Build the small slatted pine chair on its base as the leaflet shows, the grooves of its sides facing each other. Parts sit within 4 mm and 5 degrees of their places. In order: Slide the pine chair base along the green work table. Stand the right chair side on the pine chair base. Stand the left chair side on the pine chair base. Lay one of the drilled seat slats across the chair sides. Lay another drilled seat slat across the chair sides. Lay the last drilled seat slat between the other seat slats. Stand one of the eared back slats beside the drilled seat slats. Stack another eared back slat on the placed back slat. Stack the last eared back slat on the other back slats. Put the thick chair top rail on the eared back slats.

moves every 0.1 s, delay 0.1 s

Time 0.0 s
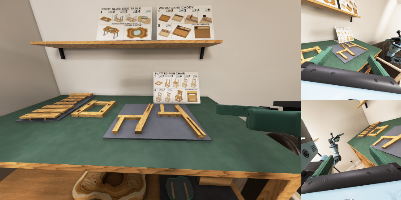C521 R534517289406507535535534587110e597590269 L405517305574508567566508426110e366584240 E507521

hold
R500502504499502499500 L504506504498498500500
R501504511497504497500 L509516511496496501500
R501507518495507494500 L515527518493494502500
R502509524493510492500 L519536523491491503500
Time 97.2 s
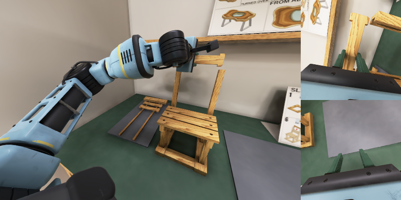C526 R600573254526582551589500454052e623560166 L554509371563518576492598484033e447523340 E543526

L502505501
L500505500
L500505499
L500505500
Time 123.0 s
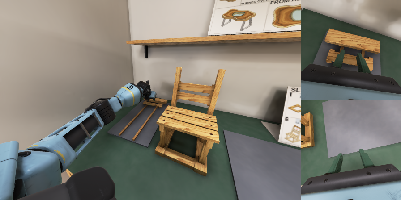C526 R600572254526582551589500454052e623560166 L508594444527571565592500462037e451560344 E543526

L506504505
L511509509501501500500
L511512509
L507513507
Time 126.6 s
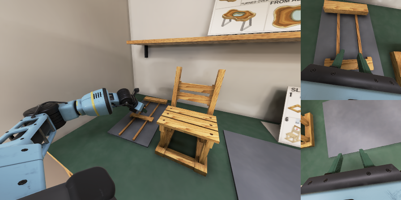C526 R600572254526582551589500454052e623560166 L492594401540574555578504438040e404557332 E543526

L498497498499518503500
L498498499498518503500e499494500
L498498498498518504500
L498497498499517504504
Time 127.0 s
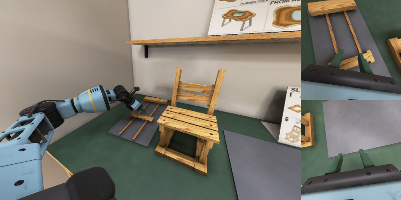C526 R600572254526582551589500454052e623560166 L492593400549577541559506419045e403556331 E543526

L498499497499517504500
L497498498499517504500
L497498498498518504500
L497498497498518503503
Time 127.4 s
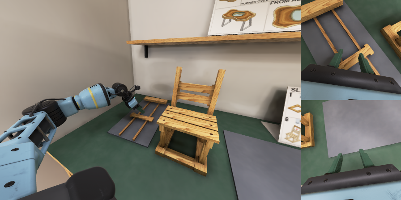C526 R600572254526582551589500454052e623560166 L490592399553581526536507407049e405556333 E543526

L497498497499518503500
L497498498499517504500
L497498498498517504500
L496498498498517504500
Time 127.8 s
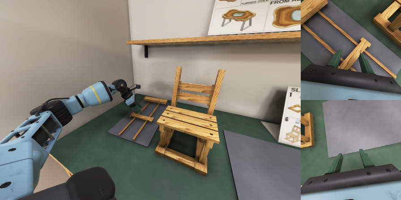C526 R600572254526582551589500454052e623560166 L489591398553584510509506401052e410557335 E543526

L496498498499518504500
L496497498499518504500
L496498497499517504500
L496498498499516504500
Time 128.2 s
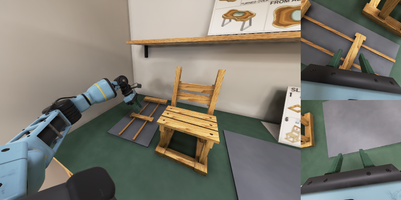C526 R600572254526582551589500454052e623560166 L487590397549587494482503402052e417557338 E543526

L496499499499514503500
L497499499499510502500
L498499499499506502500
hold
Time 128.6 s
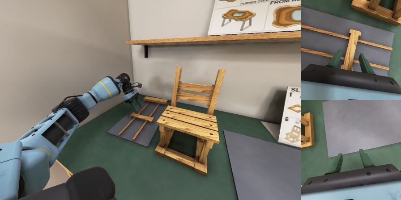C526 R600573254526582551589500454052e623560166 L486589396543589483462501408052e423556341 E543526

hold
hold
L499510500500499500500
L497520500
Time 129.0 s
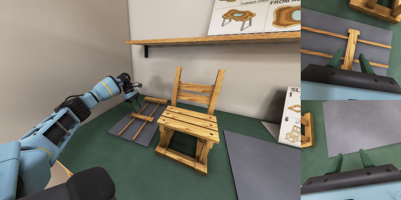C526 R600572254526582551589500454052e623560166 L485589396541589482460500408052e425556341 E543526

L497525500501499500500
L498524500
L499522500
L500519500
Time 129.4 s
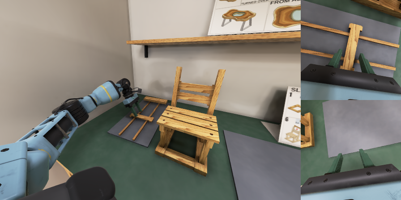C526 R600572254526582551589500454052e623560166 L484599396542589483461500408052e422559340 E543526

L500512501
hold
hold
L500500499500500500460
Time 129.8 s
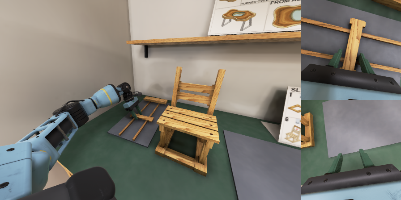C526 R600572254526582551589500454052e623560166 L484604396542589483461500408052e422561340 E543526

L500500500500500500460
L500500500500500500460
L501500500500500500467
hold
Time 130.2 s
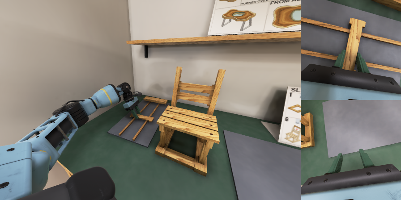C526 R600572254526582551589500454052e623560166 L484604396542589483461500408033e422561340 E543526

hold
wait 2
L500487500
L500473500
L503461499502500499500
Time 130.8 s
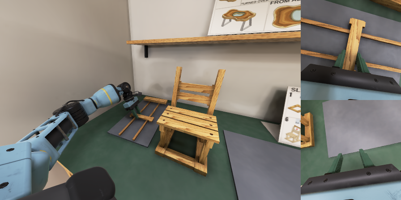C526 R600572254526582551589500454052e623560166 L485602396542589483461500408033e422560340 E543526

L506454497503500498500
L508449497504500498500
L509448497505500497500
L511447497506501497500
